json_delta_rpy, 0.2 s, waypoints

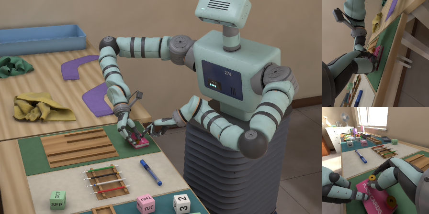R 501 -96 29, -20 68 -71, 96 29 0, 9, tips 14 24 104, 13 53 106, 6 38 54. L 437 -63 12, 36 -8 -93, -53 80 -27, 0, tips 28 -65 79, 24 -92 102, 5 -34 53. Base. Camera 1491 948 868, -66 -61 -44, -70 72 4

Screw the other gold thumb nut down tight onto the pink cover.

{"right": {"position": {"x": 1.3, "y": -0.3, "z": -1.4}, "rotation": {"roll": 0.0, "pitch": 0.1, "yaw": 0.0}, "grip": 0.18, "thumb": {"thumb_x": 0.0, "thumb_y": -5.0, "thumb_z": 0.0}, "index": {"index_x": 0.0, "index_y": 5.0, "index_z": 0.0}, "middle": {"middle_x": 0.0, "middle_y": -1.0, "middle_z": 1.0}}, "left": {"position": {"x": 0.7, "y": 1.8, "z": -12.7}, "rotation": {"roll": 2.9, "pitch": 1.6, "yaw": 0.1}, "thumb": {"thumb_x": 0.1, "thumb_y": 0.1, "thumb_z": 0.6}, "index": {"index_x": 1.0, "index_y": 26.0, "index_z": 3.0}, "middle": {"middle_x": 0.0, "middle_y": 0.0, "middle_z": -0.1}}}
